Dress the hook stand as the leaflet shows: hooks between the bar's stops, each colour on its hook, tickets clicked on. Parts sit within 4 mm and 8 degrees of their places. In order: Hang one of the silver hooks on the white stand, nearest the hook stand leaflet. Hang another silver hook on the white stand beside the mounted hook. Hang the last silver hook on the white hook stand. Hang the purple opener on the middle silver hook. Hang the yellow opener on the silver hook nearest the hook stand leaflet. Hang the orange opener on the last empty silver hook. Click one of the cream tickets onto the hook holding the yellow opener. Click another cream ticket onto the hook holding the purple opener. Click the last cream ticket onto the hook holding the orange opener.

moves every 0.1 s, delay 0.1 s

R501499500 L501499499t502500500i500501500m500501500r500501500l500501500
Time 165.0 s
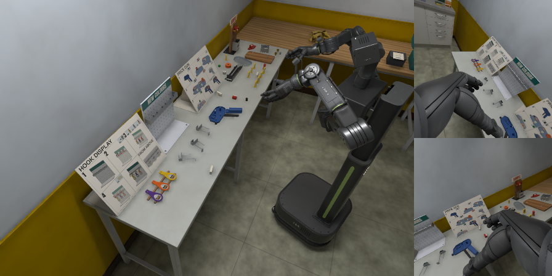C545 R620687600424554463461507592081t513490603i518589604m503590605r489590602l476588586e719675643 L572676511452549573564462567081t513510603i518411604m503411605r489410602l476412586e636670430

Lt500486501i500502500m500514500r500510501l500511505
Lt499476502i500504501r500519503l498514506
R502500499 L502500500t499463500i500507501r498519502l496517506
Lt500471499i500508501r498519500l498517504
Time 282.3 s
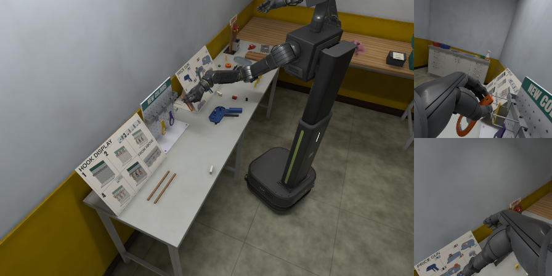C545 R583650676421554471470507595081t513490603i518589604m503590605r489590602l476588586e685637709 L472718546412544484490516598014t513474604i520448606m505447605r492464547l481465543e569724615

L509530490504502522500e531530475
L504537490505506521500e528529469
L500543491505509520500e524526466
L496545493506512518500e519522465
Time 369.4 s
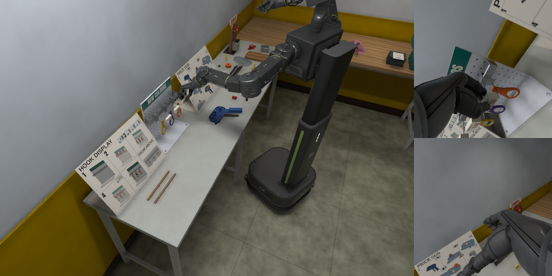C545 R583650676421554471470507595081t513490603i518589604m503590605r489590602l476588586e685637710 L469729562475591467591510460005t509469603i516452605m501450605r491463547l481465543e550672512

Lt502501500i503499500m504499500
Lt501501500i501498500m501498500
Lt501501500i501498500m500498500
Lt501506500i501494500m500495500r500501501l500500501
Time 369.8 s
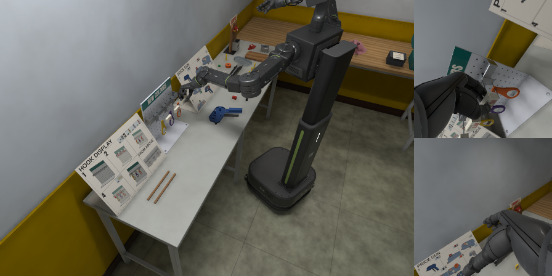C545 R583650676421554471470507595081t513490603i518589604m503590605r489590602l476588586e685637710 L469729561475591467591510460010t511471604i519449605m505448606r491463547l481465543e551672512

Lt501511500i501489500m500489499r500500503l501502504
Lt501511500i500490500r500501504l500501503
Lm501494500r500503504l501502504
Lr500502504l500500503
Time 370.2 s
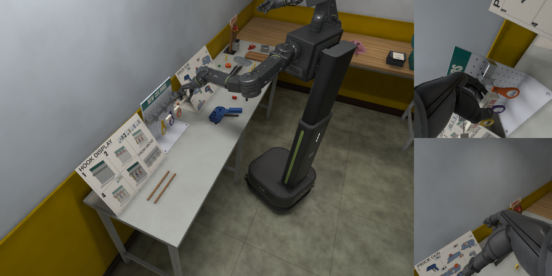C545 R583650676421554471470507595081t513490603i518589604m503590605r489590602l476588586e685637710 L469729561475591467591510460031t512482604i520439605m505438605r492465550l481466546e551672512

Lr500501504l500500501
L502498500l500500501
L503494501l500500501
L506489503r500500501
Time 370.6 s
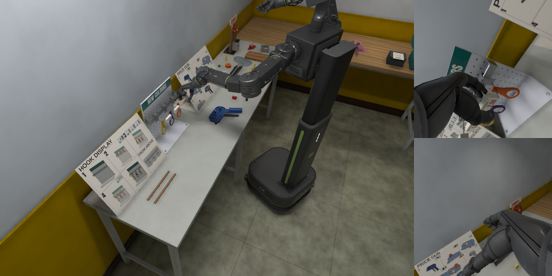C545 R583650676421554471470507595081t513490603i518589604m503590605r489590602l476588586e685637710 L470729561475591467591510460034t512484604i520438605m505437605r492466555l481467548e551672512

L512480504l501500501e507503494
L519474503l501501501e511505492
L523475501l501500501
L522480499l500500501
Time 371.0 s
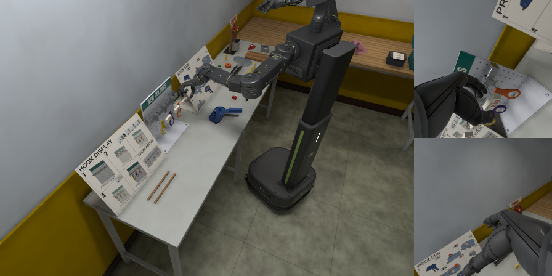C545 R583650676421554471470507595081t513490603i518589604m503590605r489590602l476588586e685637709 L473723563475591467591510460034t512484604i520438605m505437605r492466555l482467549e554673509

L516488499
hold
hold
hold
